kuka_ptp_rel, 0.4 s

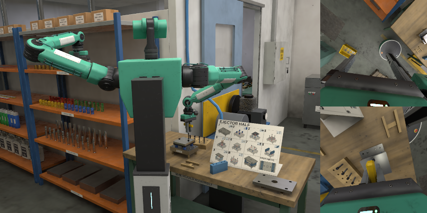R joints 86 43 -122 121 -111 62 -141, 425 -190 188, -1 0 -100, -70 71 1, 15. L joints 42 122 -18 120 125 -100 17, 301 504 642, 0 0 -100, 0 -100 0, 110. Torso joints 867. Base. Camera -1424 -196 773, 97 11 -22, 10 -99 -4

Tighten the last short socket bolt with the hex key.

R: PTP_REL {A1 -0.66, A2 -0.30, A3 -0.11, A4 -0.56, A5 -0.54, A6 -0.36, A7 0.09}
R: GRIP(0.0)
